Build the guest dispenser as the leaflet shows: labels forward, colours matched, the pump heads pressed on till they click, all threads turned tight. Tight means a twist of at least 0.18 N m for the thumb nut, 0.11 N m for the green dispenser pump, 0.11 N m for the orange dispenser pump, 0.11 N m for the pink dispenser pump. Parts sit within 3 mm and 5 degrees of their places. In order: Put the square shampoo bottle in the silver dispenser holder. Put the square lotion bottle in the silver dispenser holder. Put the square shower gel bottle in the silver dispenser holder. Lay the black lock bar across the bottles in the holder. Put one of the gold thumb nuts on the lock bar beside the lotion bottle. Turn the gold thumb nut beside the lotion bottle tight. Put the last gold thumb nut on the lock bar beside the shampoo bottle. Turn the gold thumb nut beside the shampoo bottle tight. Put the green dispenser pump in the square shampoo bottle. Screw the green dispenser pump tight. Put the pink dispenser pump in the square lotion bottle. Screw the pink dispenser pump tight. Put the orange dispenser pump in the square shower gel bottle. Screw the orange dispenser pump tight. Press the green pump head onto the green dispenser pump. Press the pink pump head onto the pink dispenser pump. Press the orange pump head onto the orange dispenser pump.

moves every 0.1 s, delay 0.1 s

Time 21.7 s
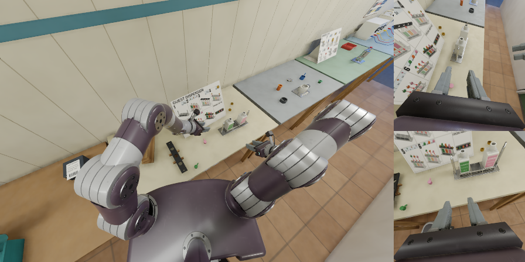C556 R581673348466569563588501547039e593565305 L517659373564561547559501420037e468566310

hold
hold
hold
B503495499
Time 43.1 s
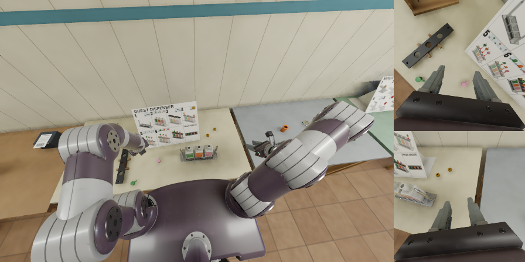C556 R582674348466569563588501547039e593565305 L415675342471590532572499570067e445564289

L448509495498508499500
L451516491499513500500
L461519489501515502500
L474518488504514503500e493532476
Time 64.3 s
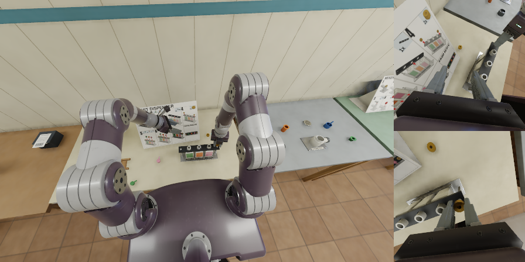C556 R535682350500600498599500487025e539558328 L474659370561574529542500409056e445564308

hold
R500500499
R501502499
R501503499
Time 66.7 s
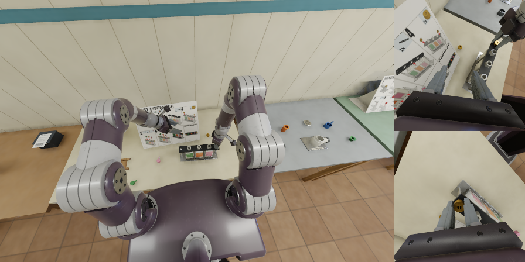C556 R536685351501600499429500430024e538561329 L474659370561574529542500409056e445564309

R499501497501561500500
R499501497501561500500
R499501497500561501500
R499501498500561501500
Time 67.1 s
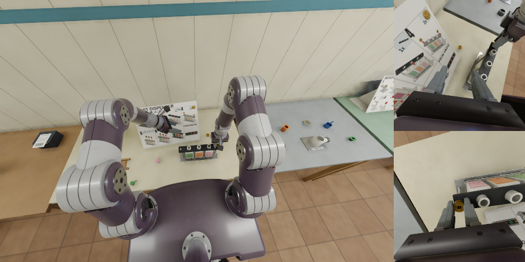C556 R536685350501600499401501511024e538561329 L474659370561574529542500409056e445564309

R499501498500561501500
R499501498500561501500
R499501498500561500500
R499501498500561500500
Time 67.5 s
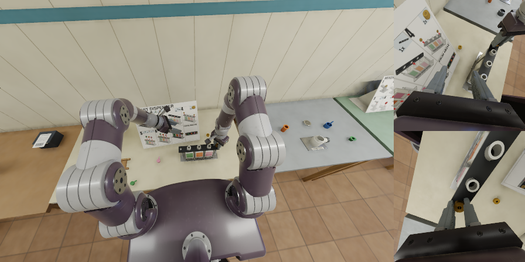C556 R536685350501600499446501584023e538561329 L474659370561574529542500409056e445564309

R499501498501561500500
R499501498501562500500
R499500498501561500500
R499500498501561500500
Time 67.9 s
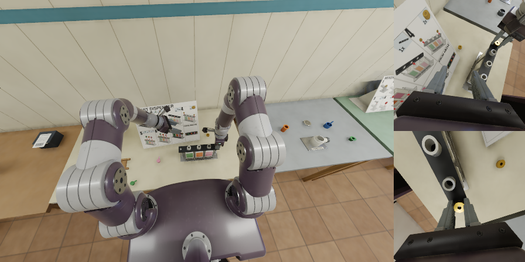C556 R535685350501600499532501595023e538562329 L474659370561574529542500409056e445564309

R499500498501561500500
R499500498500557500500
R499500498500537500500
hold
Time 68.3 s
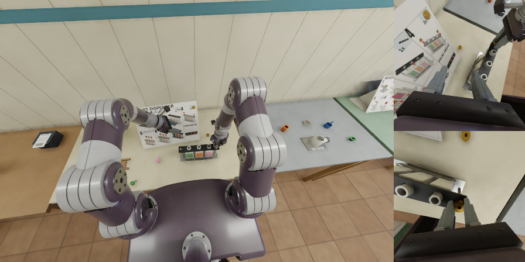C556 R535685350501600499588500547023e538562328 L474659370561574529542500409056e445564308

Re499500505 Le500501500
hold
hold
R499500498500501500513
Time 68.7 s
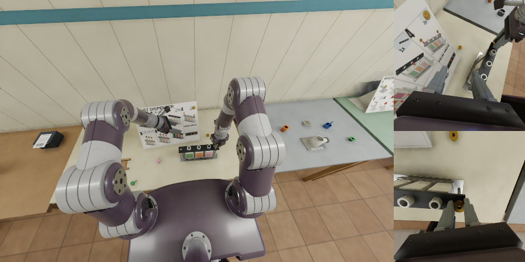C556 R535687350501600499593500536023e538562329 L474660370561574529542500409056e445565308

hold
hold
hold
R500499499500495500500
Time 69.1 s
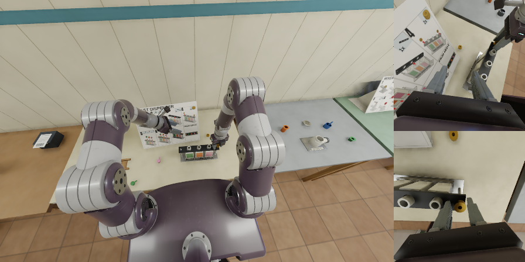C556 R535687350501600499594500535036e538562329 L474660370561574529542500409056e446565308

R500499499500475500500
R500500499500453500500
R500500499500442500500
R500499499500439500500
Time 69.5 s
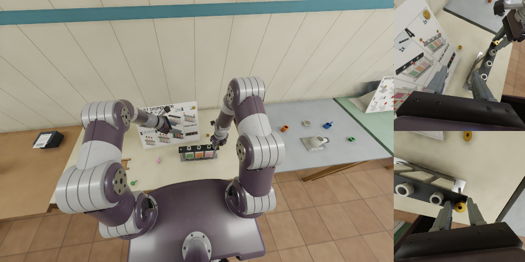C556 R535687350501600499568500573036e538563329 L474660370561574529542500409056e445565308

R500499499500439500500
R500499499500439500500
R500499498499439500500
R500499499499439500500
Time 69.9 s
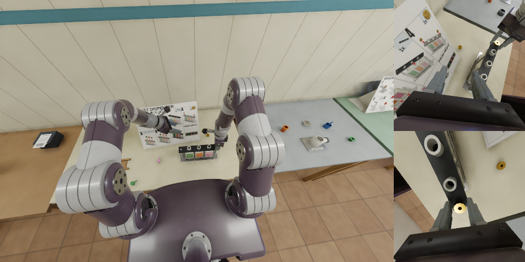C556 R535687350501600499485501599036e538562329 L474660370561574529542500409056e445565308

R500500499500439500500
R500500499500439500500
R500499499500440500500
R500499499499440500500
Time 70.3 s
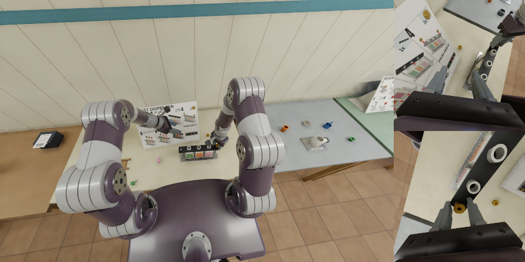C556 R535687350501600499419501559036e538562329 L474660370561574529542500409056e445565308

R501499499499439500500
R501499499500438500500
R500499499500439500500
R500499499500440500500
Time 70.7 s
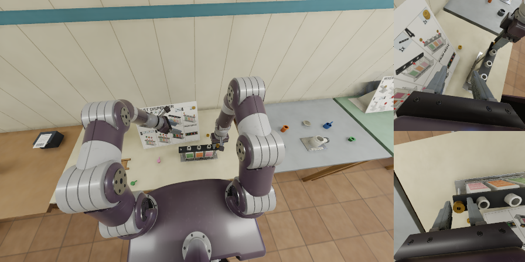C556 R535687350500600499407500463036e538562329 L474660370561574529542500409056e445565308

R500499499500439500500
R500499499500439500500
R500499499500439500500
R500499499500439500500
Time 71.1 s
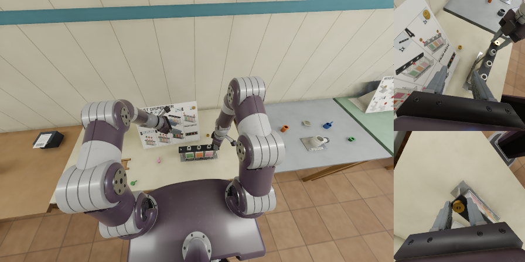C556 R535687350500600499461499408036e538562330 L474660370561574529542500409056e445565308

R500500499500439500500
R500500499500444500464
R500499499500464500500
hold
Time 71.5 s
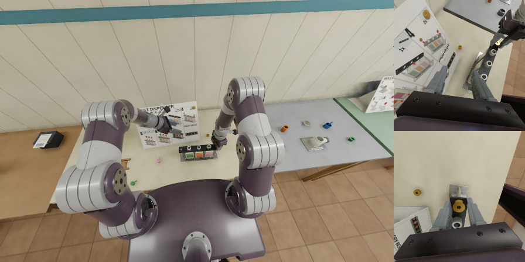C556 R535687350500600498551498414025e538563330 L474660370561574529542500409056e445565308

R500499499501498500500
R500499499501504500500
R500499499500525500500
R500499499500548500500
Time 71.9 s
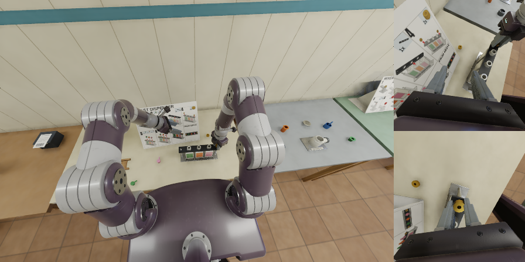C556 R535687350500600499550499414024e538563330 L474660370561574529542500409056e446565308

R500499499500559500500
R500499499500561500500
R501499498500561500500
R500499498500561500500
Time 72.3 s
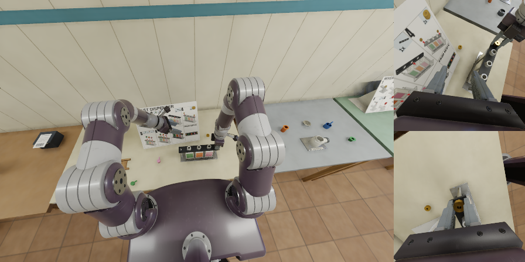C556 R535687350501600499468499405023e538563329 L474660370561574529542500409056e446565308

R500499498500561500500
R500499497500561500500
R500499497500561500500
R500499497500561500500
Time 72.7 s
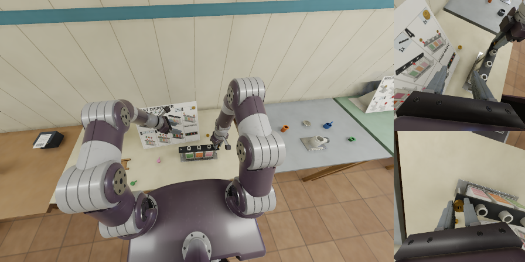C556 R535687350500600499406500466023e538563329 L474660370561574529542500409056e445565308

R499499497500560500500
R499499497500560500500
R498498498500561500500
R498498498500561500500
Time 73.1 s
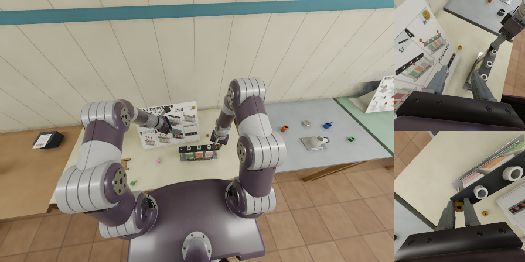C556 R535687350500600499415501552023e538563329 L474660370561574529542500409056e445565308

R498498499501561500500
R497498499501561500500
R497498500500561500500
R497498500500561500500
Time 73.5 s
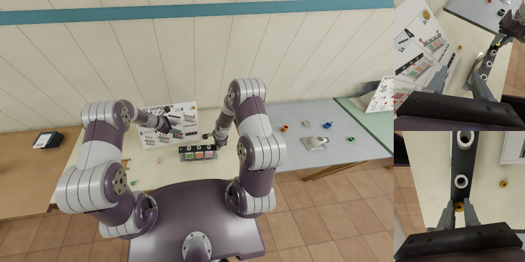C556 R536687350501600499488501599023e538563329 L474660370561574529542500409056e445565308

R497498500501561500500
R497498500501561500500
R497498500501561500500
R497498501501557500500
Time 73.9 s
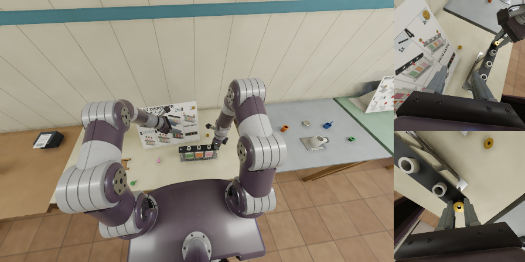C556 R536687350501600498570501571023e538563329 L474660370561574529542500409056e445565308

R498498501501536500500
R498498501501513500500
hold
hold
